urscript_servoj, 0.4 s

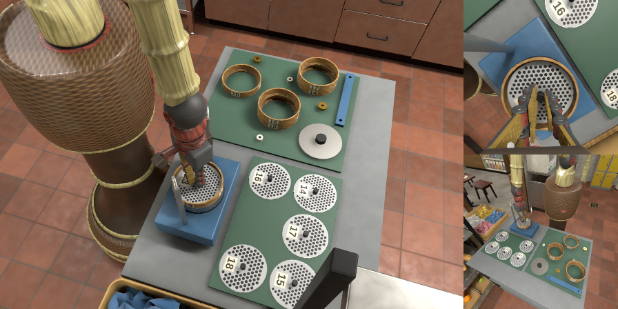R joints 55 44 0 124 2 12 -88, 304 -382 126, 0 0 -100, 52 -85 0, 11. Torso joints 426. Base. Camera 329 -854 959, 7 54 -84, 99 -14 0
servoj([0.9540, 0.7669, -0.0059, 2.1726, 0.0294, 0.2040, -1.5307])
rq_move(233)
set_torso([0.426])
set_base([0.000, 0.000, 0.0000])

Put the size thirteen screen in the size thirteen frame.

servoj([0.9493, 0.7782, 0.0006, 2.1688, -0.0021, 0.1849, -1.4951])
rq_move(185)
